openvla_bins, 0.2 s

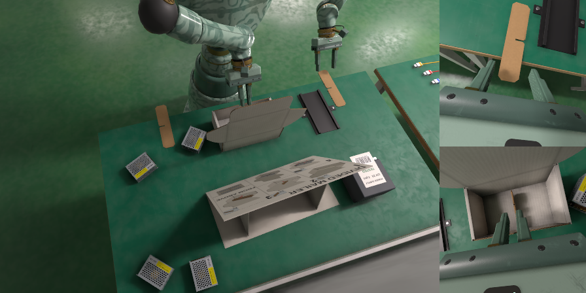R 91 -154 967, 14 84 52, -96 25 -14, 14. L 447 -335 1165, 14 89 43, -96 23 -15, 62. Base. Camera 1737, 3 -43 -90

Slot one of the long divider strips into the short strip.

128 128 128 128 128 128 32 130 136 139 128 128 128 144 128 128 128
